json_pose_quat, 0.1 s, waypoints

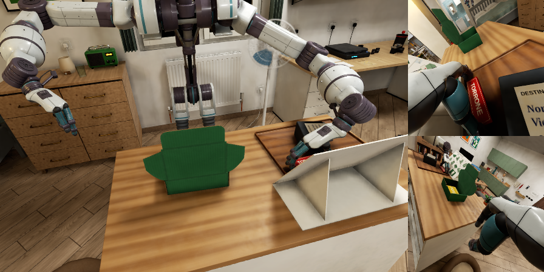R 520 -503 198, 10 13 -99, 71 69 16, 24, tips 21 27 153, 22 89 154, 8 55 93. L 669 399 24, -2 -3 -100, -16 99 -2, 119, tips 21 30 142, 30 -146 144, 5 -146 144. Base. Camera 1293 -69 640, -81 7 -57, 13 99 -5
{"right": {"position": [0.520, -0.503, 0.198], "rotation": [0.022, 0.386, 0.919, 0.080], "gripper": 0.024, "thumb": [0.021, 0.027, 0.153], "index": [0.022, 0.089, 0.154], "middle": [0.008, 0.055, 0.093]}, "left": {"position": [0.669, 0.399, 0.024], "rotation": [0.012, 0.080, -0.997, 0.012], "gripper": 0.119, "thumb": [0.021, 0.030, 0.142], "index": [0.030, -0.146, 0.144], "middle": [0.005, -0.146, 0.144]}, "base": [0.000, 0.000, 0.000]}

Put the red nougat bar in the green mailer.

{"right": {"position": [0.520, -0.504, 0.198], "rotation": [0.021, 0.381, 0.920, 0.084], "gripper": 0.023, "middle": [0.008, 0.054, 0.094]}, "left": {"position": [0.669, 0.398, 0.015], "rotation": [0.011, 0.080, -0.997, 0.012], "thumb": [0.022, 0.030, 0.142]}, "base": [-0.001, -0.001, -0.001]}
